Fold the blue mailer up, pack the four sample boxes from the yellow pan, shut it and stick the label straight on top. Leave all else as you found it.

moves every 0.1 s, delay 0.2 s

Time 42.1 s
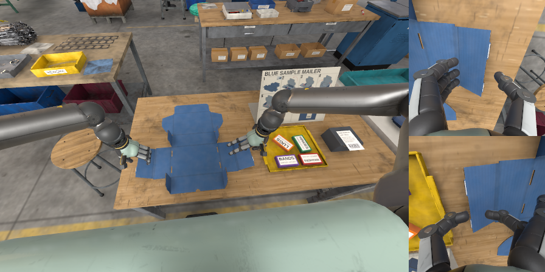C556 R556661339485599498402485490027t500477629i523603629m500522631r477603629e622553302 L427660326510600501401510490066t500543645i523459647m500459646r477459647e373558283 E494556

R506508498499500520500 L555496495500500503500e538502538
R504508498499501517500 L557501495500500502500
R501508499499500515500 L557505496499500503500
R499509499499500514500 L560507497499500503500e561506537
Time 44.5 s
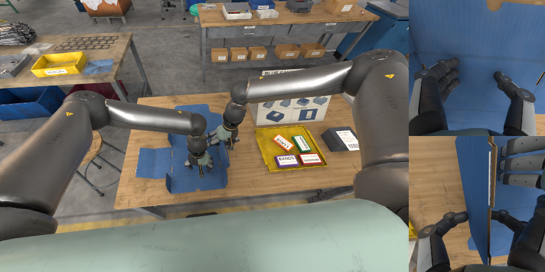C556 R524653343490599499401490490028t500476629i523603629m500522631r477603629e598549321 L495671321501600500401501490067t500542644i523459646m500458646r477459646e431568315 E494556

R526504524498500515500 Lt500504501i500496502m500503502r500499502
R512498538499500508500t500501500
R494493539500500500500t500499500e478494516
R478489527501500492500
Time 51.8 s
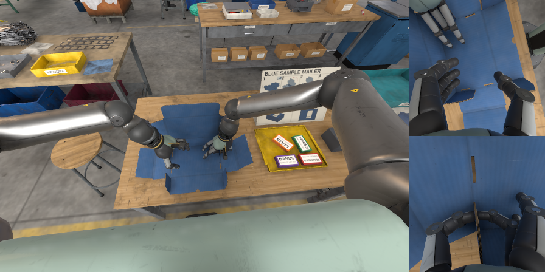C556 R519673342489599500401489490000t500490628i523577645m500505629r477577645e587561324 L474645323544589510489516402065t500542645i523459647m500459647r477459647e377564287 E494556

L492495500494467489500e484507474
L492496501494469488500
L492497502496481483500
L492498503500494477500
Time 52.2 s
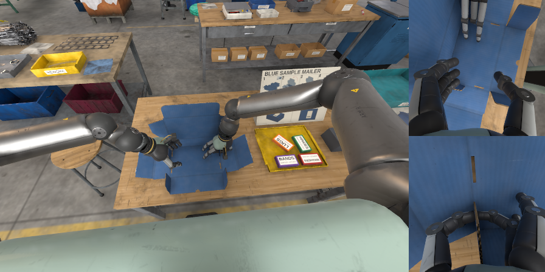C556 R519673342489599500401489490000t500490628i523577645m500505629r477577645e587560324 L470643324550583524539503408065t500542645i523459647m500459647r477459647e369567275 E494556

L490498504504504472500
L490498505507511469500
L490499506508513468500
L490500507509513468500e506519501
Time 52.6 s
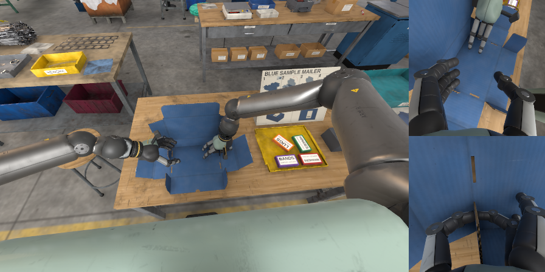C556 R519673342489599500401489490000t500490628i523577645m500505629r477577645e587560325 L467641326579557524536490407065t500542645i523459647m500459647r477459647e362570259 E494556

L491502507508513469500e513525513
L493505506507512472500
L496512506505507483500
L499519505
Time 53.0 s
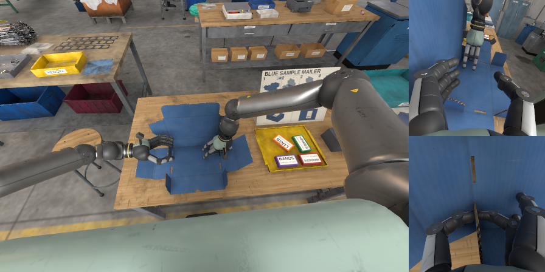C556 R519673342489599499401489490000t500490628i523577645m500505629r477577645e587561324 L462642329598514511513489401065t500542645i523459647m500459647r477459647e366580261 E494556

R501501498 L502517503
L504513500
L503507499
hold
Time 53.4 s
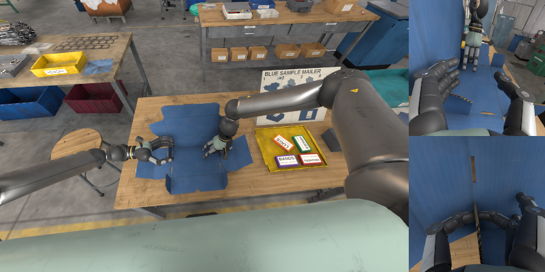C556 R519673342489599500401489490000t500490628i523577645m500505629r477577645e587561324 L462648331599509509510491401065t500542645i523459647m500459647r477460647e370587265 E494556

Lr500497499
Lr500496499
Rt500510494m500483489 Lr500495499
Rt500504498m500494497 Lr500493499
Rt500499500m500499500 Lr500492500
Rm500501500 Lr500491501
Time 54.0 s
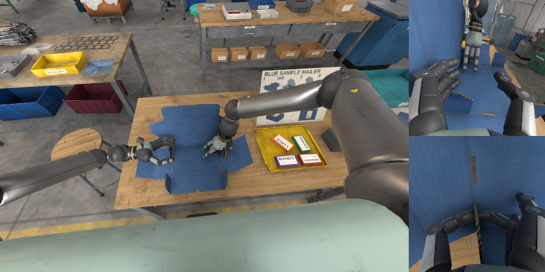C556 R519673342489599499401489490000t500489628i523577645m500505629r477577645e587561325 L463648331599509510510493401065t500543645i523459647m500459647r477460646e370587265 E494556

Rt500499500
Rt500499500m500501500 Lr500493501
Rt500496500i500502499m500503500r500502499 Lr500496501
Rt500491501i500509496m500509500r500509496 Lr500498500
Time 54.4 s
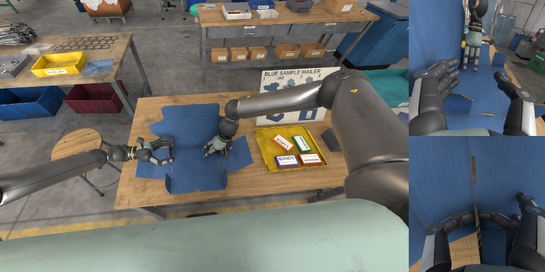C556 R519673342489599499401489490001t500488628i523577645m500507630r477577645e587561325 L463648331599509510510493401065t500543645i523459647m500459647r477456647e370587265 E494556

Rt500487501i500516491m500513500r500516491 Lr500501499
Rt500484502i500514492m500512501r500514492 Lr500503498
Rt500486502i500513492r500513492 Lr500503497
Rt500489501i500509493r500509493 Lr500502497
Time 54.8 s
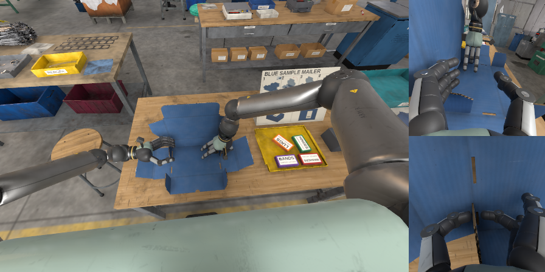C556 R519673341489599499401489490023t500478629i523591638m500518630r477591638e587561325 L463648331599509510510493401065t500543645i523459647m500459647r477460647e370586265 E494556

Ri500508494m500501500r500508494 Lr500499499
Rt500496500 Lr500495501
Rt500498500 Lr500494502
Rt500500501i500503497r500503497 Lr500495502
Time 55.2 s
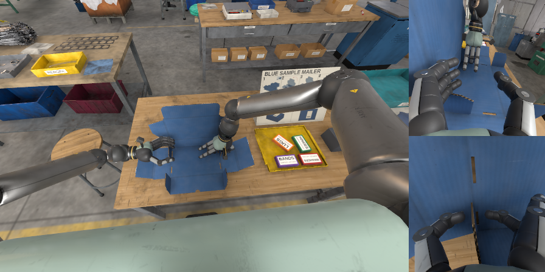C556 R519673341489599499401489490034t500470629i523600632m500521631r477600632e587561325 L463648331599509510510493401065t500543645i523459647m500459647r477462645e370587265 E494556

R501499497501500500500t500501501 Lr500495502
R502494485505500500500t500503501 Lr500495502
R504489472509500501500t500504500i500503497r500503497 Lr500495502
R505486467511500502500t500504500 Lr500495501
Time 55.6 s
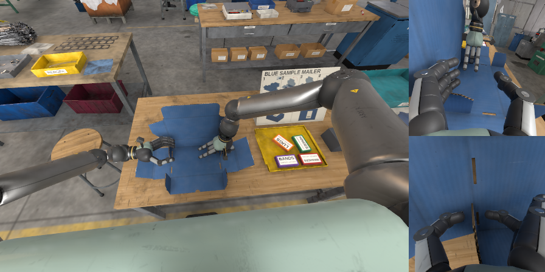C556 R519672339490599502401490490033t500470629i523600632m500521631r477600632e588560324 L463648331599509510510493401066t500543645i523459647m500459647r477459647e370586265 E494556

R505486466511500502500t500504500 Lr500496499
R505486466511500501500t500504500e508498497 Lr500498497
R505487466511500501500t500504500e503498500 Lr500496497
R504487467511500501500e496502502 Lr500497497
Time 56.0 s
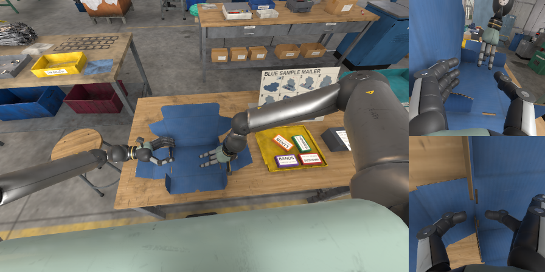C556 R521666325488597519401490488029t500474629i523600632m500521631r477600632e595560322 L462648331599509510510493401066t500543645i523459647m500459647r477458647e370587265 E494556

R504488469510500501500e490504504 Lr500497497
R503492481507500501500 Lr500498499
R501497493 Lr500497501
R500500499 Lr500500503
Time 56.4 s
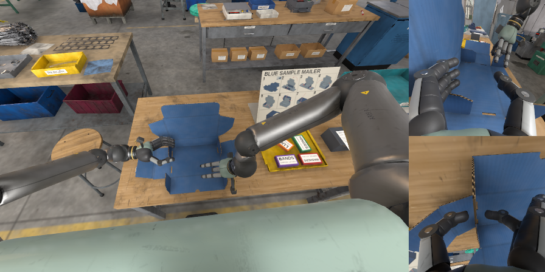C556 R523661313486593533401490487027t500477629i523600631m500521631r477600631e593561323 L463648332599509510510493401066t500543645i523459647m500459647r477460644e370587265 E494556

Lr500503503
Lr500504503
Lr500501503
Lr500498502
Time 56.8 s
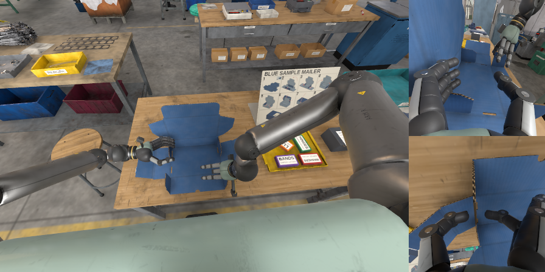C556 R523662313486593533401490487027t500477629i523600631m500521631r477600631e592561323 L462648332599509510510493401066t500543645i523459647m500459647r477461647e370586265 E494556

Lr500496500
Lr500496497
R501499498 Lr500493496
R502499495 Lr500493496
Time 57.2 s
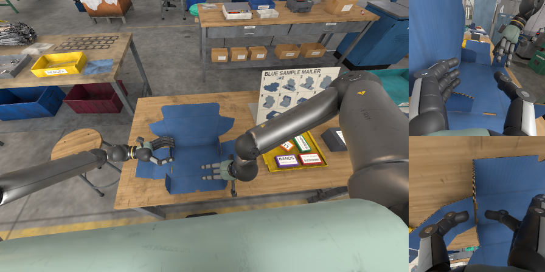C556 R523662313486593533401490487027t500477629i523600631m500521631r477600631e592561323 L462648332599509510510493401066t500543645i523459647m500459647r477459648e370587265 E494556

R503500494500501500500 Lr500493496
R502500496 Lr500495498
Lr500496500
Lr500500503
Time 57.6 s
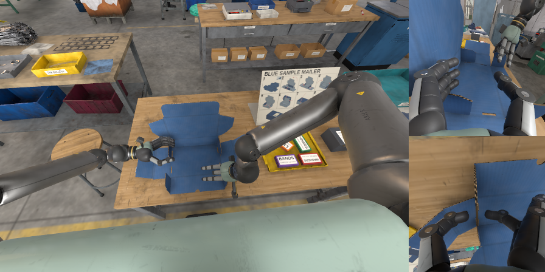C556 R524661311486593533401490488027t500477629i523600631m500521631r477600631e591561323 L463648332599509510510493401066t500543645i523459647m500459647r477457644e370587265 E494556

Lr500507504
Rt500502500i500503498m500497500r500503498 Lr500507504
Rt500504500m500495500 Lr500507503
Rm500495500 Lr500503502
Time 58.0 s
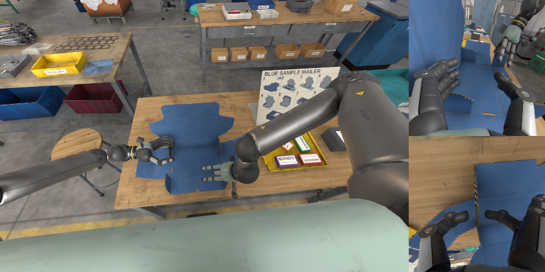C556 R524661311486593533401490488026t500477629i523601631m500521631r477601631e591561323 L462648332599509510511493401066t500543645i523459647m500459647r477461648e370586265 E494556

Rt500504499m500495500 Lr500501500
Rt500504499m500495500 Lr500497497
Rm500495500 Lr500493496
Rt500503500m500495500 Lr500493496
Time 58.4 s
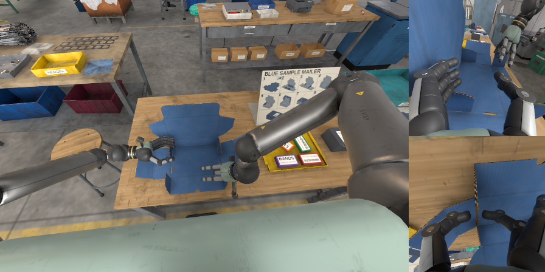C556 R524661311486593533401490488016t500481629i523602629m500515631r477602629e591561323 L462648332599509510510493401066t500543645i523459647m500459647r477462648e370586265 E494556

Rt500504500m500495500 Lr500492496
Rt500504500m500495500 Lr500492498
Rt500504500m500495500 Lr500492500
Rt500505500m500495500 Lr500497503
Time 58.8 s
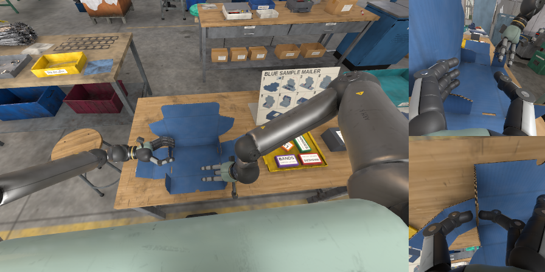C556 R524661311486593533401490488006t500485629i523603629m500509631r477603629e591561323 L463648331599509510510493401066t500543645i523459647m500459647r477458644e370587265 E494556

Rt500505500 Lr500504503
R500501500499500500500t500501499m500497499 Lr500507504
R498504500496500499500t500507494i500496503m500487490r500496503 Lr500508503
R498506502491500499500t500513490i500494505m500478482r500494505
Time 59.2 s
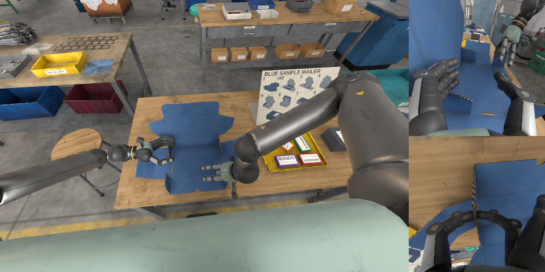C556 R524662311486594533401490488000t500489630i523603629m500506631r477603629e592561323 L462648332599509510510493401066t500543645i523459647m500459647r477460647e370587265 E494556

R498504504486500499500t500516488i500494505m500475479r500494505 Lr500503500
R500503507483500498500t500515490i500494505m500475481r500494505 Lr500500498
R501503509481500498500i500494505r500494505 Lr500495497
R501504511481500498500i500493505r500493505 Lr500493496
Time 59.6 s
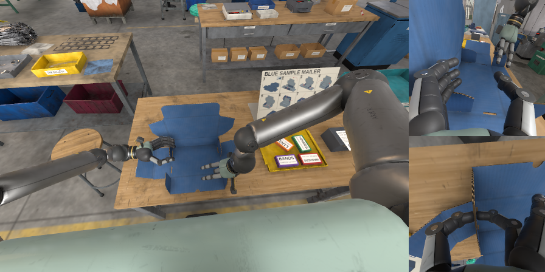C556 R523662312488598515401490490000t500489627i523596634m500505629r477596634e594558322 L462649332599509510510493401066t500543645i523459647m500459647r477462648e370587266 E494556

R500506514481500498500i500493504m500475480r500493504 Lr500493496
R500507517484499499500i500493504r500493504e491498504 Lr500492497
R500510519491499499500i500493504r500493504 Lr500492499
R500512519498500499500i500493504r500493504 Lr500494502
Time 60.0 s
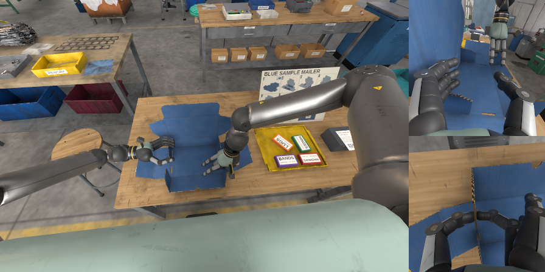C556 R522662317490599488401489492000t500489627i523588640m500505629r477588640e594556323 L463648332599509510510493401066t500543645i523459647m500459647r477458644e370587266 E494556

R501514517503500500500i500493504m500475481r500493504 Lr500502503
R502516516505499501500 Lr500507504
R502517514506499501500t500516489 Lr500507503
R502518513507499500500 Lr500506503
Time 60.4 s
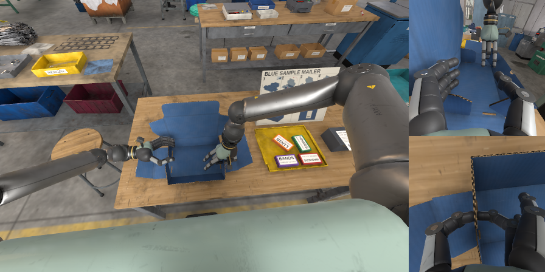C556 R521666324490599489401489493000t500489628i523580644m500505628r477580644e592557323 L463648332599509510510493401066t500543645i523459647m500459647r477460647e370587265 E494556

R501519511507499500500 Lr500502501
R502516508506500500500 Lr500498499
R502510504 Lr500494497
Lr500493496
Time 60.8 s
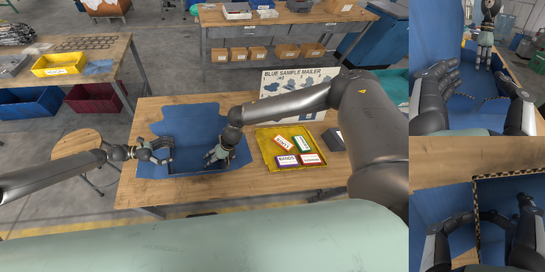C556 R521673329490599498401490492000t500489628i523579645m500505628r477579645e591561323 L463648332599509510510493401066t500543645i523459647m500459647r477463649e370586265 E494556

Lr500493496
Rt500516487m500476482 Lr500491497
Lr500488499
Lr500489501
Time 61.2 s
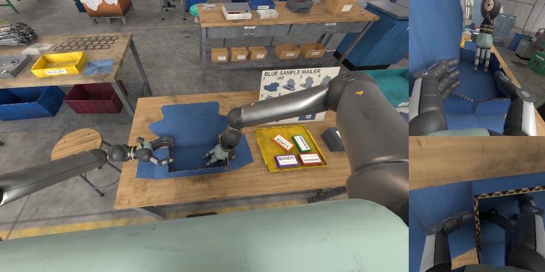C556 R521673330490599499401490492000t500489628i523579645m500505628r477579645e590561324 L463648332599509510510493401066t500543645i523459647m500459647r477460644e370587265 E494556

Lr500495502
Lr500502503
Lr500507504
Lr500508503
